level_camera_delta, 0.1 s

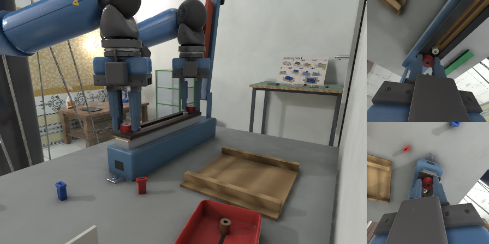R -109 118 436, 0 100 0, -100 0 9, 24. L 21 116 626, 0 100 0, -100 0 10, 25. Base. Camera 224, 0 25 97, 100 -1 0

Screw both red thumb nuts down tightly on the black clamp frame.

R500500500500463500515 L500500500500463500515 B500500500
